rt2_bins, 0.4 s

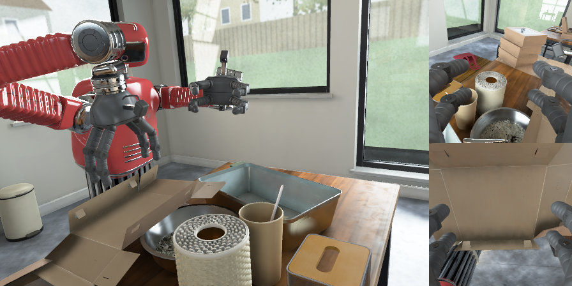R 449 -476 188, -3 11 -99, -25 -96 -10, 108, tips 18 -62 147, 18 62 147, -18 62 147, -18 -62 147. L 609 -368 298, 23 -97 -11, -97 -24 10, 68, tips 18 42 147, 18 -42 146, -18 -42 147, -18 42 147. Camera 842 -935 360, -38 89 -24, 92 38 -8

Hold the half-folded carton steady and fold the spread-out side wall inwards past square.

0 129 128 100 128 128 128 35 128 128 128 128 128 128 128 128 128 128 128 128 128 128 99 128 128 128 117 128 128 128 128 128 128 128 128 128 128 128 128
